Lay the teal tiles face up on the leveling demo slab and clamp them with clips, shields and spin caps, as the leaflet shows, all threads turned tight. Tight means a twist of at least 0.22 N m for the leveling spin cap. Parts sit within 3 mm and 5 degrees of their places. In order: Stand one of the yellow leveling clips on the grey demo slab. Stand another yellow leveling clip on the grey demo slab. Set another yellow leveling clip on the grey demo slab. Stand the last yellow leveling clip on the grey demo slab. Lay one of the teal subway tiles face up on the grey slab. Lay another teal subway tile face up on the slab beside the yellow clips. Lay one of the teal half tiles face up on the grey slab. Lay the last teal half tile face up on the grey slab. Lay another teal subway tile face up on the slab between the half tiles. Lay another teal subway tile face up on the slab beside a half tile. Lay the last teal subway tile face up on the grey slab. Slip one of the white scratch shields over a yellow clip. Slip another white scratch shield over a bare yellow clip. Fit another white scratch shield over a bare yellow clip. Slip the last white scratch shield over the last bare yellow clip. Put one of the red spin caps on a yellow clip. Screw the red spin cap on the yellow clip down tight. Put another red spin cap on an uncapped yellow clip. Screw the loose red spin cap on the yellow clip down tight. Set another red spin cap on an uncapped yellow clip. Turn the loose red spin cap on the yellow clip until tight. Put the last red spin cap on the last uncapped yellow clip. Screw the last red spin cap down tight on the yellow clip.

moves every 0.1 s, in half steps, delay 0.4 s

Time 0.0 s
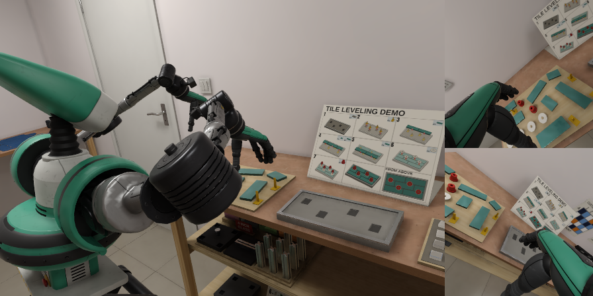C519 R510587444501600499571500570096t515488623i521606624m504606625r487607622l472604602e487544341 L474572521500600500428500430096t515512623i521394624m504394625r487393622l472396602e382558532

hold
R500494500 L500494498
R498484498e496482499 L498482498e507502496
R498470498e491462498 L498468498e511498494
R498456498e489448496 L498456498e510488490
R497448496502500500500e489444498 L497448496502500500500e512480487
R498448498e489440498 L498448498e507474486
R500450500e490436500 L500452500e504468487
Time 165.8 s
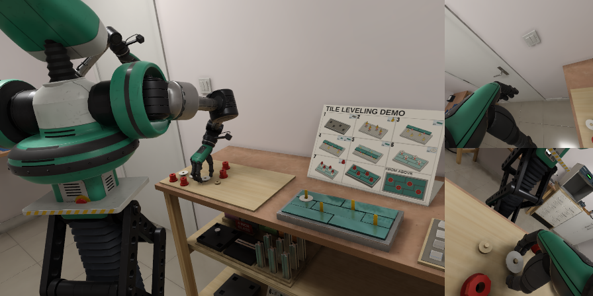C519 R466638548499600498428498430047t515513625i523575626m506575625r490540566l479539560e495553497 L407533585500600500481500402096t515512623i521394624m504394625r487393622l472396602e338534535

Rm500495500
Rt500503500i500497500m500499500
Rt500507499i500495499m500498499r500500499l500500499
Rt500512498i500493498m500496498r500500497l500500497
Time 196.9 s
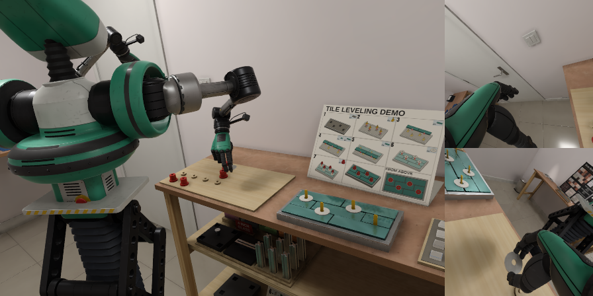C519 R496621525505600499487499401034t516519624i524569625m506566625r490543556l478541551e514537481 L407533585501600500481500402096t515512623i521394624m504394625r487393622l472396602e338534535

R590500419496458503500
R589500417496458501500
R587502415498460500500
R585502414498464500500
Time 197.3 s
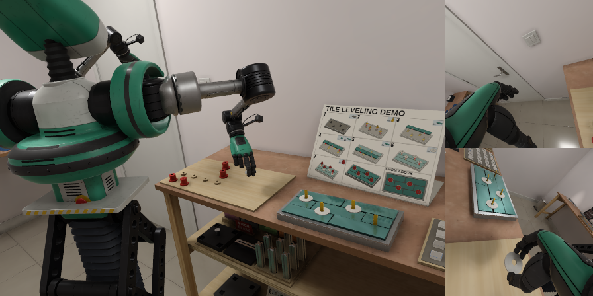C519 R514621508503600498519498402034t516519624i524569625m506566625r490543556l478541551e522535463 L408533585501600500481500402096t515512623i521394624m504394625r487393622l472396602e338534535

R585502414498468500500
R584502412498470498500
R584502410500472498500
R582502410500472498500
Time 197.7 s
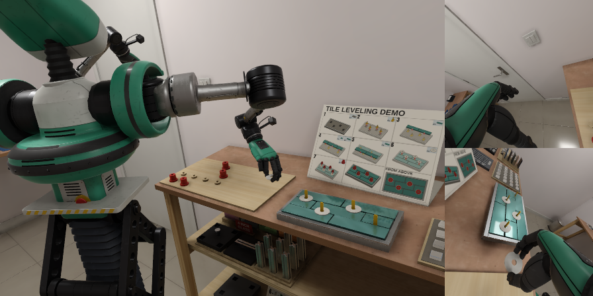C519 R532621491502600497546497411034t516519625i524569625m506566625r490543556l478541551e525535442 L408533585501600500481500402096t515512623i521394624m504394625r487393622l472396602e338534535

R582502408500474498500e462498410
R582502408500476498500
R580502409500476498500
R580502409500474498500e464488440
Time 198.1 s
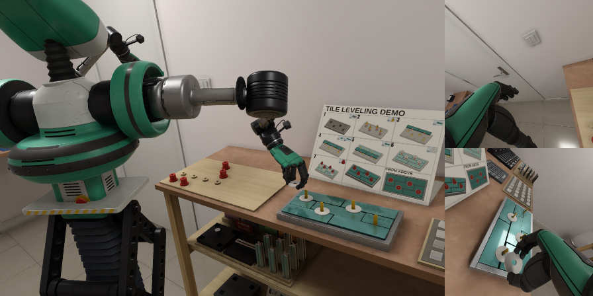C519 R549622473501600497564497423034t516519625i524569625m506566625r490543556l478541551e522536420 L408533585501600500481500402096t515512623i521394624m504394625r487393622l472396602e338534535

R582502408500474498500e465490448
R582504408500476498500e469490457
R582502408500476498500e475488468
R576504413500478498500e481492477
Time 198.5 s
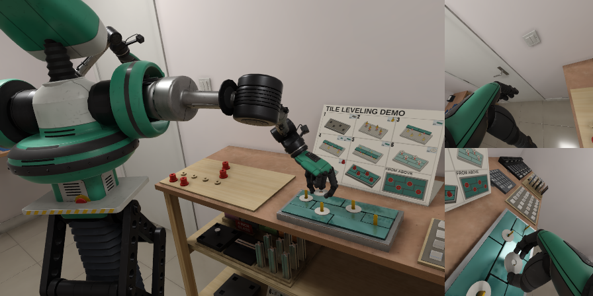C519 R564622455501600497577497436034t516519625i524569625m506566625r490543556l478541551e514534404 L408533585501600500481500402096t515512623i521394624m504394625r487393622l472396602e338533535

R562508431500482498500
R542514455500488498500
R520510478
R507504493
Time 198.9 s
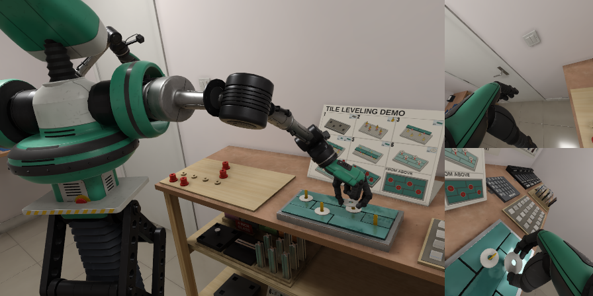C519 R580623437502600497587497450034t516519625i524569625m506566625r490543556l478541551e508532395 L407533585501600500481500402096t515512623i521394624m504394625r487393622l472396602e338533535

hold
hold
R502500500502500502500
R504502497503500504500
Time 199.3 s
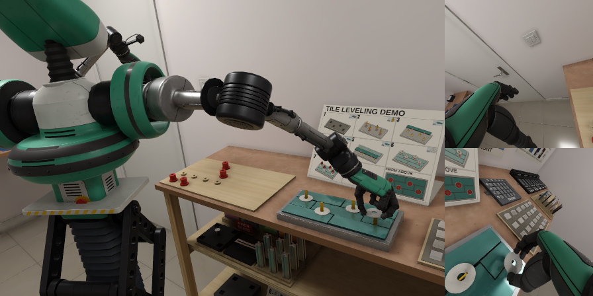C519 R589625426502600497591497458034t516519625i524569625m506566625r490543556l478541551e508532394 L408533585500600500481500402096t515512623i521394624m504394625r487393622l472396602e338534535

R504502497
R502504500
R500506500
R500510500
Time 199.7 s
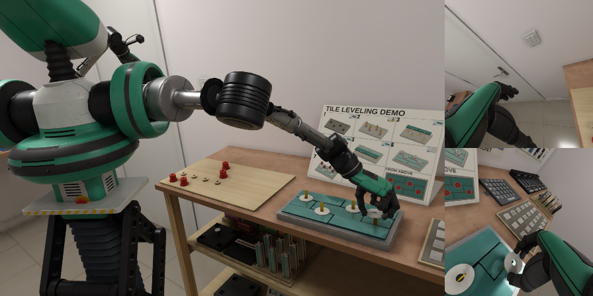C519 R589625426502600498591497458034t516519625i524569625m506566625r490543556l478541551e508532394 L407533585500600500481500402096t515512623i521394624m504394625r487393622l472396602e338534535

R500514500
R500520500t499512498m500496499
R500522500
R500522500e505512507
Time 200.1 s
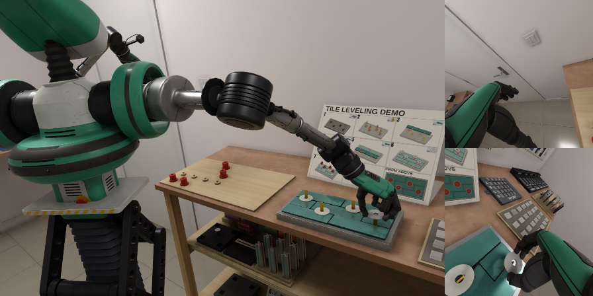C519 R590626426501600498591498458034t516519625i524569625m506566625r490543556l478541551e508532395 L408533585500600500481500402096t515512623i521394624m504394625r487393622l472396602e338534535

R500516500
R500510498t501508499i500496500m500496499
R500504498t501503500i500499500m500499500
Rt500499500i500501500m500501500
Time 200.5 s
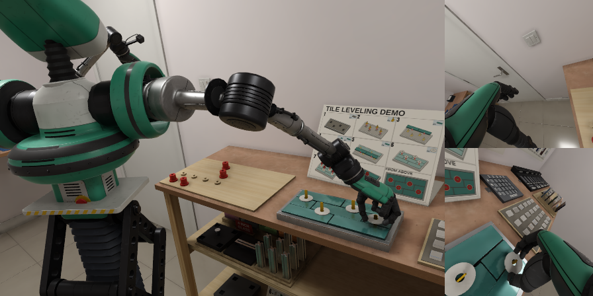C519 R590630426501600498591498458034t515519625i524569625m506566625r490543556l478541551e509533396 L408533585500600500481500402096t515512623i521394624m504394625r487393622l472396602e338534535

Rt500498500m500501500
Rt500498500i500502500m500502500
Rt500497500i500502500m500502500
R498502498500500500500t500494500i500506500m500507500r500499501l500499501
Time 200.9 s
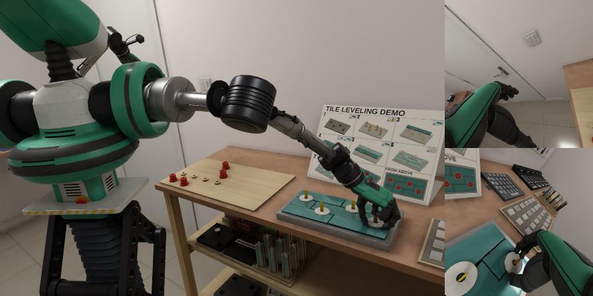C519 R590632426501600498591498458034t515519625i524570626m506567626r490543556l478541551e510534397 L407533585501600500481500402096t515512623i521394624m504394625r487393622l472396602e338534535

Rt500491500i500508500m500511500r500500503l500499504
R500502500t500491500r500499504l500499503
Rm500508500r500497504l501499506
R500502500m500505499r500498506
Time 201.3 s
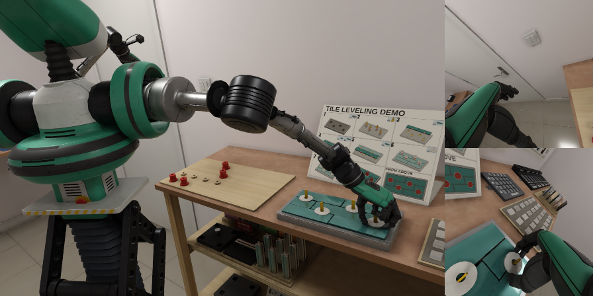C519 R590632426501600498591498458038t515517624i524572626m506569626r490543556l478541551e510534397 L407533585500600500481500402096t515512623i521394624m504394625r487393622l472396602e338534535

Rt501498500m500502500l501499504
Rm500499500r500500504
Rt501499500m500498500
Rt501500500l500500501
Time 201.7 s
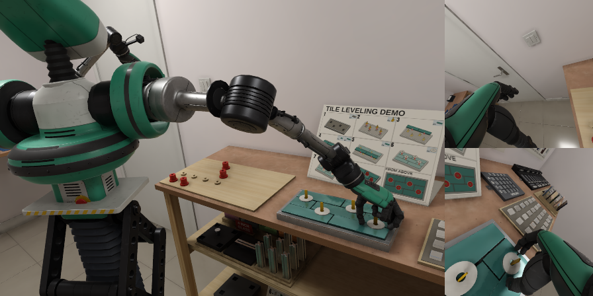C519 R590633426501600499591498458055t514510624i524579626m506579626r490541560l478540555e510534397 L407533585501600500481500402096t515512623i521394624m504394625r487393622l472396602e338534535

Rr500500501
Rt501501500
R500498500
R500474500t501502500
R498446502t500503500i500497500m500498500
